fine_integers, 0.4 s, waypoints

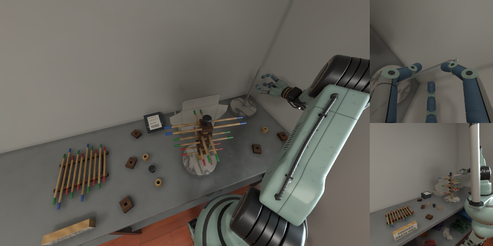R 513 -504 299, 97 -1 -24, 10 -88 46, 46, tips 0 -31 147, 27 15 147, -27 16 147. Base. Head -22 50. Camera 39 181 766, 59 -24 -77, -38 -93 0
51276,-50403,29886,21947,5387,17056,4582,0,-3085,14656,2677,1536,14683,-2687,1552,14684,0,0,0,-3860,8780

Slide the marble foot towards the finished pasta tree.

54267,-54265,28309,22202,820,21183,4576,0,-3105,14661,2640,1574,14692,-2714,1574,14692,-6,5,0,-3855,8780
